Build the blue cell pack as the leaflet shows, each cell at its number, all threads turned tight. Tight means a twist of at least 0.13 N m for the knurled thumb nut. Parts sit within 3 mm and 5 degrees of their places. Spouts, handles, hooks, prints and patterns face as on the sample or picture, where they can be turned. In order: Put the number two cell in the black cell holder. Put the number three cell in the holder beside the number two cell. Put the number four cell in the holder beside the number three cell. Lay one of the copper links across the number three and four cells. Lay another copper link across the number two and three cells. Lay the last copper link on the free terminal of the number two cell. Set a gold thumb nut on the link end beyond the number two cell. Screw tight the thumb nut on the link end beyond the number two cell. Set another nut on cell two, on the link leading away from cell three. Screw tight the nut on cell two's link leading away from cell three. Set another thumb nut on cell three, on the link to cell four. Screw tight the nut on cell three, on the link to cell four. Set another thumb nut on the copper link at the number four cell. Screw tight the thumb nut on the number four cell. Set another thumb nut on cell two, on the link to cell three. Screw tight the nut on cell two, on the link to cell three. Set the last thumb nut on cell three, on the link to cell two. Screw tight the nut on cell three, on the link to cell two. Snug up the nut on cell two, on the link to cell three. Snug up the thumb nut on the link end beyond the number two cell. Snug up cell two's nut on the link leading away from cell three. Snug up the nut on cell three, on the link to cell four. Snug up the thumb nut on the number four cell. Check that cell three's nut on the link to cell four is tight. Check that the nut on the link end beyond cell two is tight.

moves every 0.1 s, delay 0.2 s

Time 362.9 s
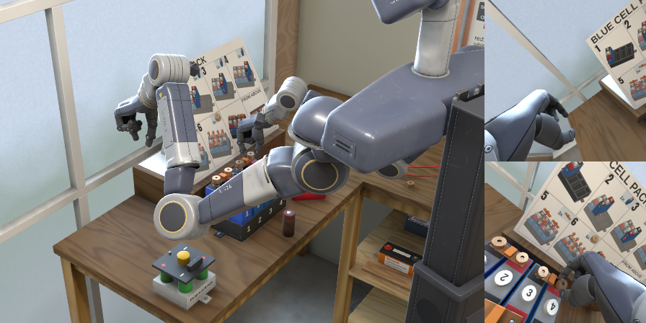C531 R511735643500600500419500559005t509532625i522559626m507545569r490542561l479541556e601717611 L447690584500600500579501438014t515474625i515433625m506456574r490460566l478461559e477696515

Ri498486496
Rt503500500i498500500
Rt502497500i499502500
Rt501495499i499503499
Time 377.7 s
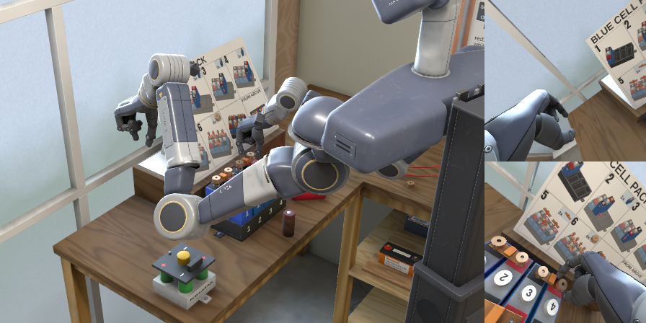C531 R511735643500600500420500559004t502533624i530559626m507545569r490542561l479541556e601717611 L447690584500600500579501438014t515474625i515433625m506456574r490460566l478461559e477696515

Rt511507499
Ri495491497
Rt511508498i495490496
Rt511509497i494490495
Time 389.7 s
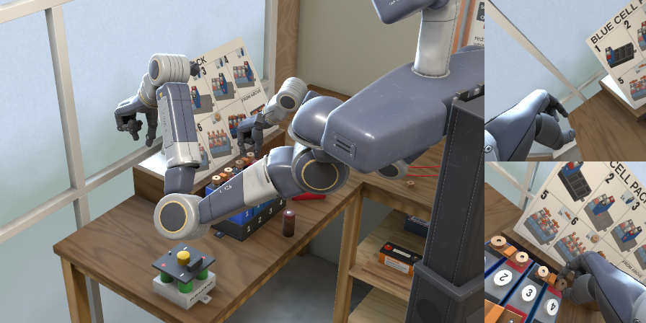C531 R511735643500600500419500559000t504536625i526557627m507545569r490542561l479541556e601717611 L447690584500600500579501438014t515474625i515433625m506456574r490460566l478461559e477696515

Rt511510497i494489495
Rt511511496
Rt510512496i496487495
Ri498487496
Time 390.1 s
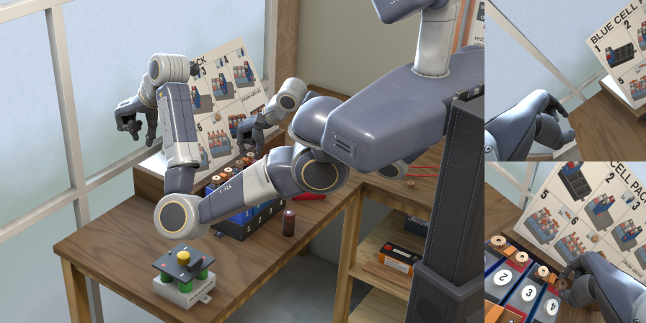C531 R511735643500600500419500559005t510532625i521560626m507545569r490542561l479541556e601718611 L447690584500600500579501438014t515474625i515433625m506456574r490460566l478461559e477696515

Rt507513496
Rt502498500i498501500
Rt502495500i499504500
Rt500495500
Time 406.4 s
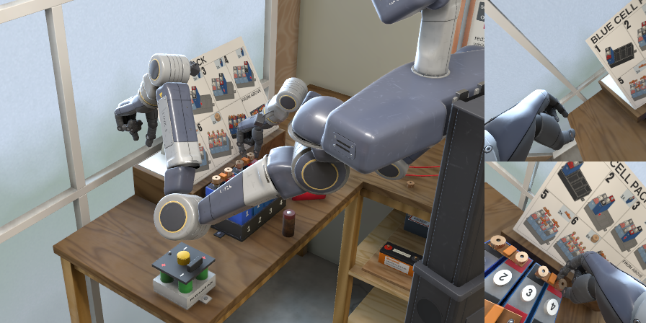C531 R511735643500600500419500559000t504537624i526558626m506544573r490540565l479540558e602718611 L447690584500600500579501438014t515474625i515433625m506456574r490460566l478461559e477696515

Rt512507497i494491496
Rt513508497i495491496
Rt514508498
Ri499490497r500500501
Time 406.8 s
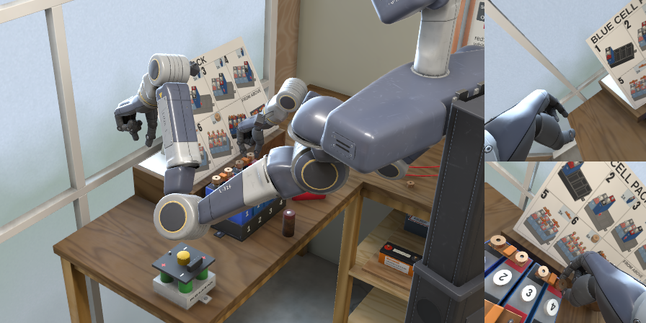C531 R511736643500600500419500559000t505536623i519559626m506544573r490540565l478540559e602718611 L447690584500600500579500438014t515474625i515433625m506456574r490460566l478461559e477696515

Rt509495501i499503500
Rt507491501i499507501m500501501
Rt506490501i499508501
Rt499495500i502505500
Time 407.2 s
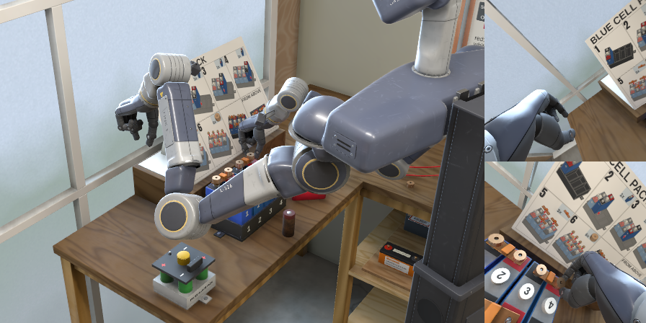C531 R512736644500600500420500559004t511534624i516561625m506544573r490540566l478540559e602718611 L448690584499600500579501438014t515474625i515433625m506456574r490460566l478461559e477696515

Rt490500500i508500500
Rt485505500i513496500
Rt486507500i512493500
Rt494508500i506492499
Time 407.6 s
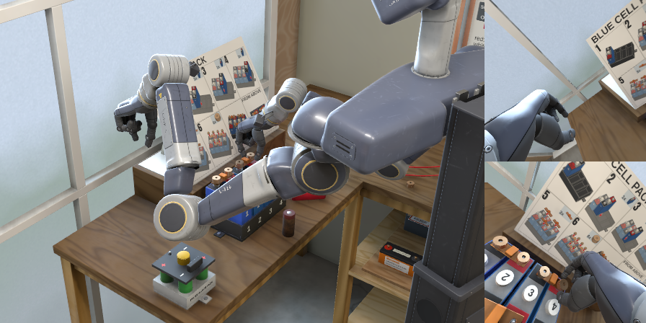C531 R511735642500600500419500559014t510527624i520566626m506545574r490540566l479540559e601718611 L447690584500600500579501438014t515474625i515433625m506456574r490460566l478461559e477696515

Rt503510499i499490498
Rt510513499i494487497
Rt512508500
Ri495491498
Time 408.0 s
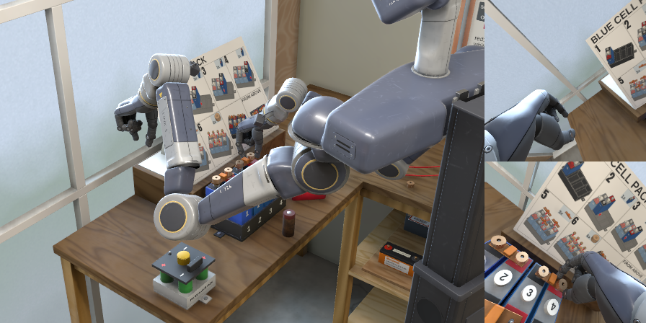C531 R511735643500600500420500559000t502537624i528558625m506545574r490540566l479540559e601718611 L447690584500600500579500438014t515474625i515433625m506456574r490460566l478461559e477696515

Rt510506499i495492497
Rt510506498
Rt511507498i494491496
Rt512507498i494491496
Rt513507498
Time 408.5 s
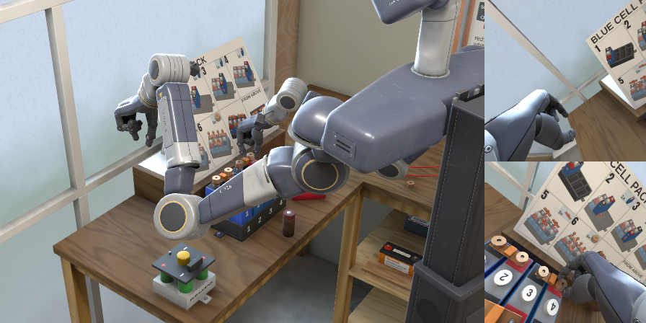C531 R511735643500600500419500559000t504537624i525558626m506545574r490540566l479540559e601718611 L447690584500600500579501438014t515474625i515433625m506456574r490460566l478461559e477696515

Rt513508497i496490496
hold
Rt509507498
Rt507502499i500496498
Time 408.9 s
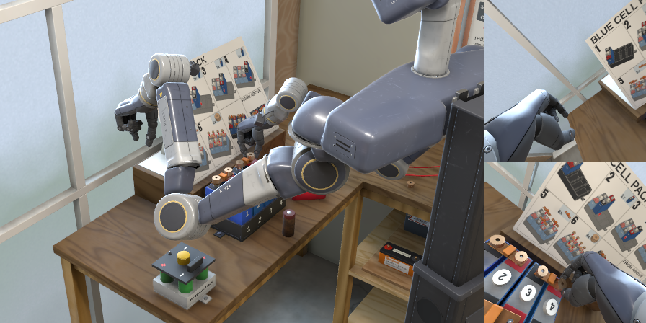C531 R511736643500600500419500559001t506537623i518560626m506545574r490540566l479540559e602718611 L447690584500600500579501438014t515474625i515433625m506456574r490460566l478461559e477696515

Rt506493501i499504500
Rt507489502i499509501
Rt506490502
hold
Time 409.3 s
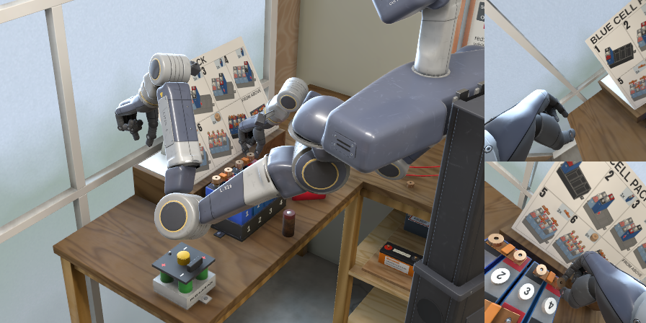C531 R512736644501600500420500559002t509536623i516560625m506545574r490540566l479540559e602718611 L448690584500600500579501438014t515474625i515433625m506456574r490460566l478461559e477696515

Rt500498500
Rt499499500
Rt500501500
Rt500500499m500499500
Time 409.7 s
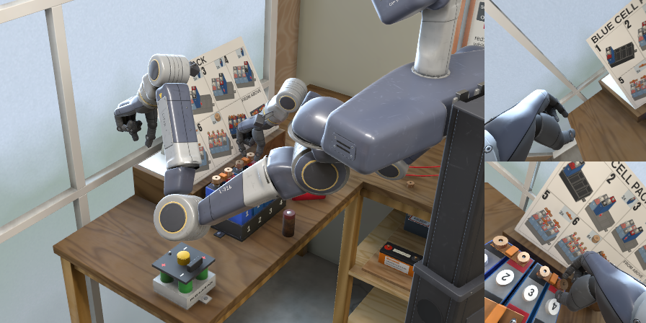C531 R511735642500600500419500559015t515526625i515567626m506545574r490540566l479540559e601718611 L447690583500600500579501438014t515474625i515433625m506456574r490460566l478461559e477696515

Ri500500499l500499501
Rt500501500i500499499
R501497500t500498500i500502499
R502494500
R502490499
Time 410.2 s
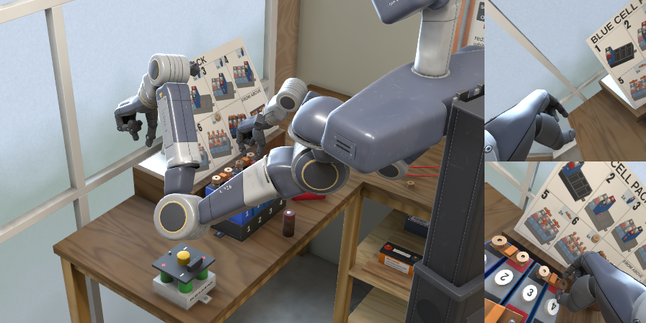C531 R511735643500600500419500559014t515526624i515566625m506544574r490540566l478539559e601718611 L447690584500600500579501438014t515474625i515433625m506456574r490460566l478461559e477696515

R501485500
R504480505e497491511
R509476513500501500500
R515480527500503500500
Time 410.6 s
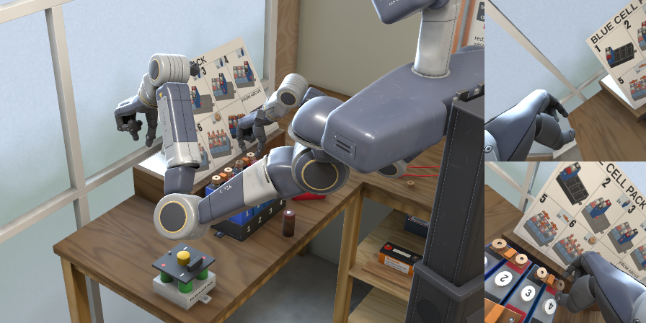C531 R511732643500600500419500559017t515525624i515569625m506544574r490540566l478539559e600716612 L447690584500600500579501438014t515474625i515433625m506456574r490460566l478461559e477696515

R521488539500504500500
R526497547500506500500
R527502548500507501500
R527505548500508501500
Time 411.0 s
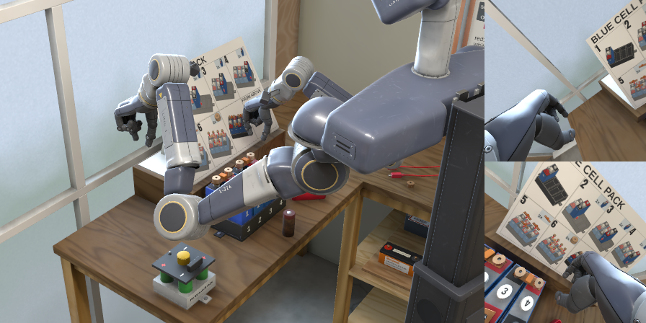C531 R517724654501600500422500562017t515525624i515569625m506544574r490540566l478539559e601713618 L447690584500600500579501438014t515474625i515433625m506456574r490460566l478461559e477696515

R528507547500508500500
R529507545500508500500
R532507543500507500500
R535508541501507500500
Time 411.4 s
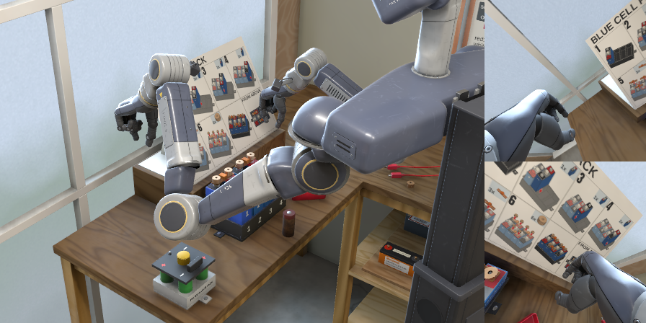C531 R528726675500600500429500571017t515525624i515569625m506544574r490540566l478539559e606711621 L448690584500600500579501438014t515474625i515433625m506456574r490460566l478461559e477696515

R538508539501508500500e515497508
R541508535500508500500e517497507
R543508532500507500500
R546508528501507500500
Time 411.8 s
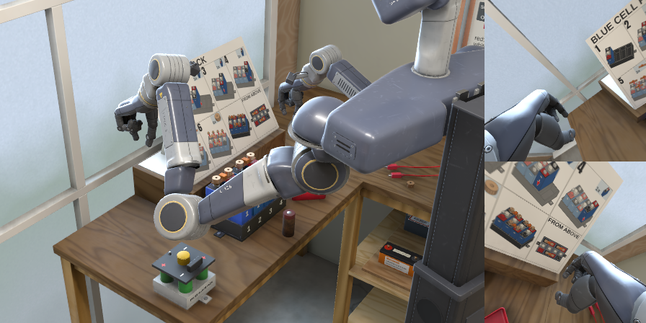C531 R543730693500600500438500578017t515525624i515569625m506544574r490540566l478539559e612710625 L448690584500600500579501438014t515474625i515433625m506456574r490460566l478461559e477696515

R548508525501508500500
R550508521500508500500
R551508519500507500500
R551510517500507500500
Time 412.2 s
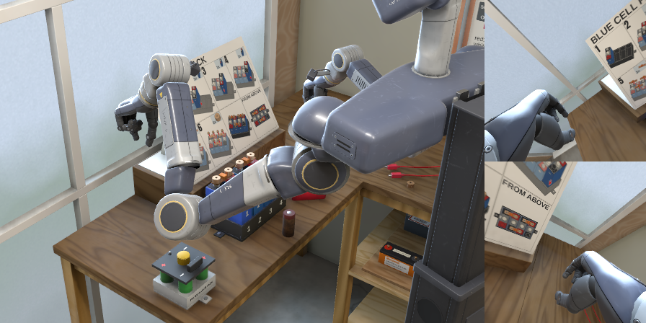C531 R559733705500600500445500584017t515525624i515569625m506544574r490540566l478539559e619710626 L448690584500600500579501438014t515474625i515433625m506456574r490460566l478461559e477696515

R550513516500508500500
R548518515500508500500
R545524514501508500500
R535530511501507500500
